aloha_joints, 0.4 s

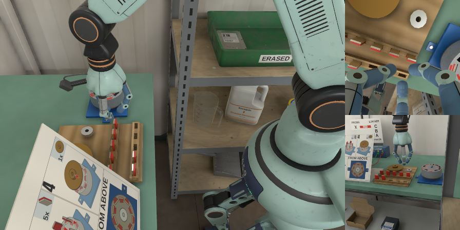R joints 15 20 105 2 47 85, 443 -121 100, -1 -1 -100, -19 -98 1, 22, tips 0 -19 147, 17 9 147, -17 10 146. Torso joints 269. Base. Camera 336 367 584, -8 -69 -72, -100 8 4
[0.257, 0.347, 1.837, 0.038, 0.824, 1.479, 0.16, 0.000, -0.019, 0.147, 0.017, 0.009, 0.147, -0.017, 0.010, 0.146, 0.269, 0.000, 0.000, 0.000]

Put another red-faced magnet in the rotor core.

[0.149, 0.259, 2.003, 0.036, 0.747, 0.840, 0.16, 0.000, -0.019, 0.147, 0.017, 0.010, 0.146, -0.017, 0.009, 0.146, 0.269, 0.000, 0.000, 0.000]
